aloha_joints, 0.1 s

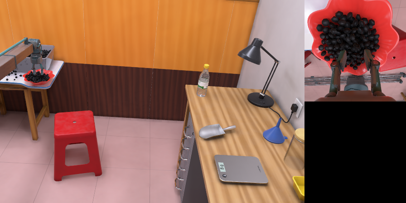R joints -25 84 297 272 0 -84 0, 978 431 88, 0 0 -100, 42 -91 0, 44. Torso joints 516. Base. Camera -475 -1133 1147, 78 33 -53, 44 -90 8
[-0.436, 1.463, 0.297, 0.272, -0.004, -1.465, -0.002, 0.45, 0.516, 0.000, 0.000, 0.000]

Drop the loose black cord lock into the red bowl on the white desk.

[-0.437, 1.496, 0.290, 0.264, -0.004, -1.497, -0.001, 0.45, 0.516, 0.000, 0.000, 0.000]
